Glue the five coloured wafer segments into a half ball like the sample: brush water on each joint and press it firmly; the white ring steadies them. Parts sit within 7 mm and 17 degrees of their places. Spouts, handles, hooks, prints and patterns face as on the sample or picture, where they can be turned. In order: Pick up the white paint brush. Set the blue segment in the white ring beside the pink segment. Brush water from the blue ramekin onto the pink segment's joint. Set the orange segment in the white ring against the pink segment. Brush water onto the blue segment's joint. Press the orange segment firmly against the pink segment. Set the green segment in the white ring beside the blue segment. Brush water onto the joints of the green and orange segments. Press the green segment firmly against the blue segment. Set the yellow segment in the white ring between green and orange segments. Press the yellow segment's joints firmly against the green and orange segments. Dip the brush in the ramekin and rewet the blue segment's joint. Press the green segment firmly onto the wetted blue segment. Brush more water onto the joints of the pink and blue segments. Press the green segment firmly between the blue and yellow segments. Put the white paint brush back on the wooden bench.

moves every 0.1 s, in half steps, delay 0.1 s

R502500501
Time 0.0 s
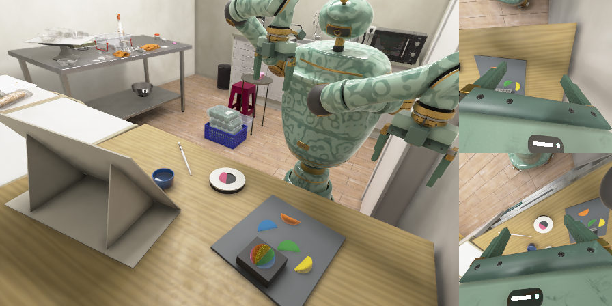C532 R536561450500600500567500425110e508518516 L605583371501600501566500425110e570562425

B501499500
L502498501 B503496502
B507493504
B511489505
B514486506
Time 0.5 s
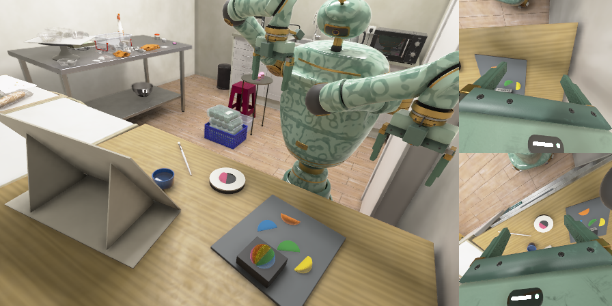C532 R534561450500600500567500426110e506518516 L603583371500600501567500426110e569562425

L497500501 B516483508
R499498502 B519481509
B521478510
B523477511
B524476512
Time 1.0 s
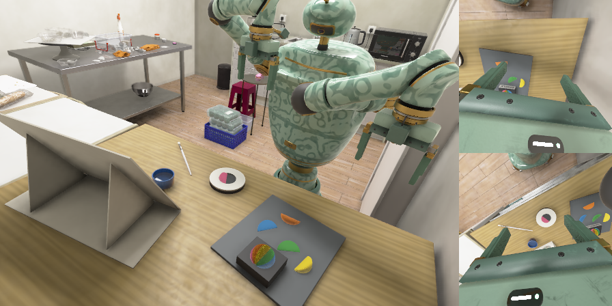C532 R522561448500600500569500428110e493518514 L594583372500600501569500428110e558562424

B525475512
B525474512
B524475511
B523476511
B522478510
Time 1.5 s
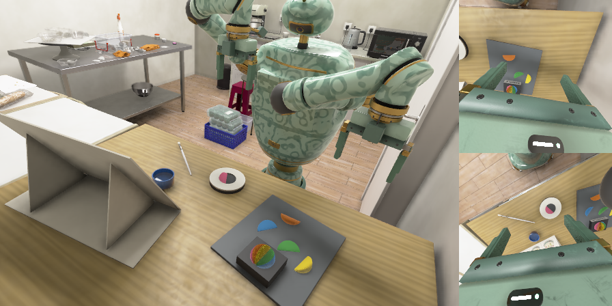C532 R506561446500600500572500431110e474518509 L581583372501600501572500431110e544562423

B520479510
B518482508
B515485507
B512488506
B509491505
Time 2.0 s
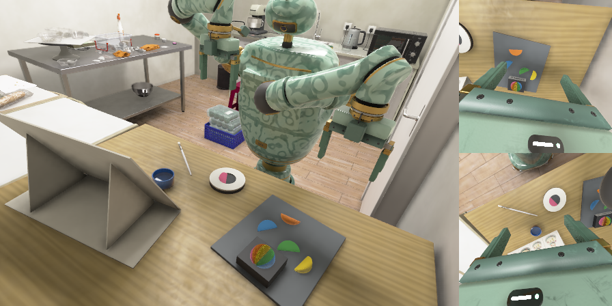C532 R494561443500600500575500433110e460518505 L572583372501600501575500433110e532562422

B505494502
hold
hold
hold
hold
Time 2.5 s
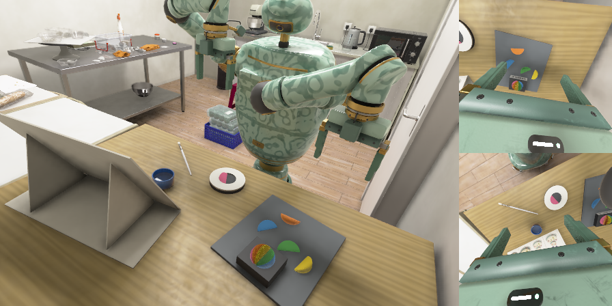C532 R492561443500600500575500434110e456518505 L570583372500600501575500434110e529562421

hold
hold
hold
hold
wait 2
R502494501 L502494501
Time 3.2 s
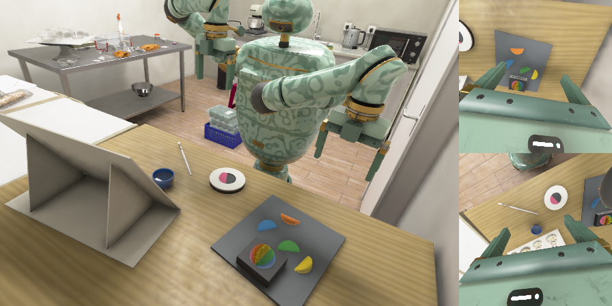C532 R492561442500600500575500434110e456518505 L570583372500600501575500434110e529562421

R503482502e505484503 L502482501e502482504
R502470504e507468507 L502470504e506468509
R502458504e511456509 L502458504e510456511
R502450504e513452509 L502450504e511450509
R502442501499500502500e516448508 L502442501499500502500e511440509
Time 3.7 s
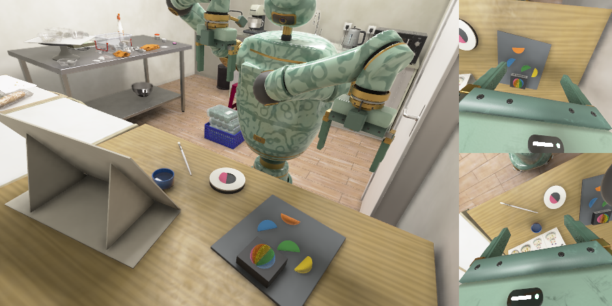C532 R493552443500600500575500434110e459509506 L570574372500600501575500434110e531552423

R500448500e514452507 L500448500e509446508
R502456501500500500500e513456506 L500454500e509456508
R502458501e511458505 L502458501e508460505
R500460500e508460505 L500460500e507460507
R500460500e507460504 L500460500e507460507
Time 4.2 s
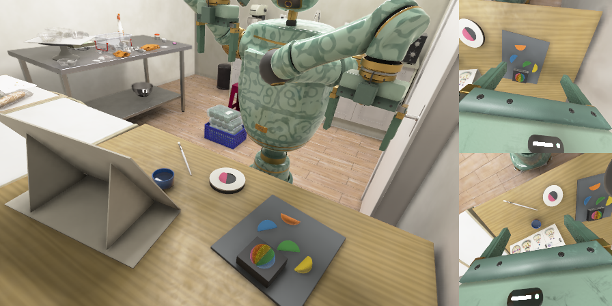C532 R493541443500600500575500434110e462499508 L570563372500600500575500434110e533542425

R500460500e507458504 L500458500e507460507
R499456502e508456505 L502456501e508456505
R501458503e508458505 L502458501e506460506
R500460500e508460503 L500460500e506460506
R500460500e508460503 L500460500e506460506
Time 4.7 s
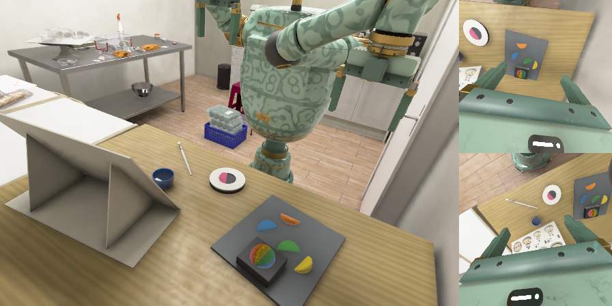C532 R493530443500600500575500434110e464488509 L570552372500600500575500434110e535530426

R500460500e508460503 L500460500e507460504
R500466500e506462502 L500466500501500498500e505464503
R500474500e500466500 L500474500e504472505
R498486499e498480499 L500486500
hold
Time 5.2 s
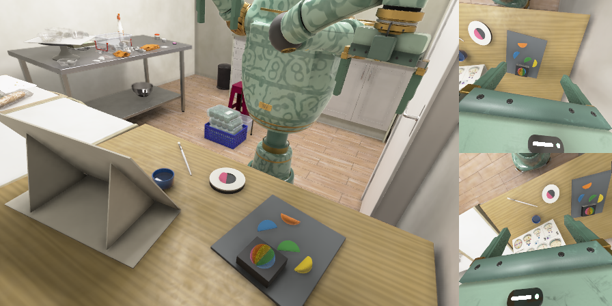C532 R492521443500600500575500434110e465478509 L570543372501600501575500434110e537521427

R500500500501500498500
hold
hold
R501498503500502500460 L499500502500500500460
R499504504500510500460 L494506498500504500500
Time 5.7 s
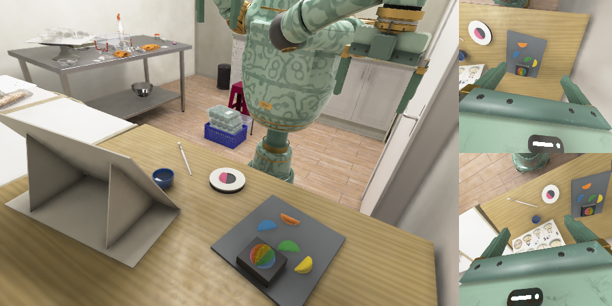C532 R492521442500600500575500434107e465477509 L570543372501600501575500434110e537520428

R498514503503520499460 L486514493500512500500
R494526506505538496470 L474526488500522500500e496514507
R493538507504554493500 L463540483500530500500
R490544508504566491500 L458550484499538502500
R489548510504572491500 L458556484499544502500
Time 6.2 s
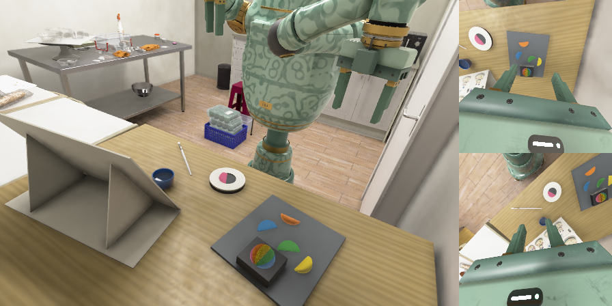C532 R491529444506600503544500410040e460482509 L563552369501600501559500419070e536526429

R490550508502574489500 L461562487500546500500e502562504
R491550506500574488500 L462564489498548499500e505566503
R491548506500572488500 L465566491497548501500e506564509
R490548508498572489500 L466566494499550502500e508558510
R488548507498574489500 L469568496499550502500
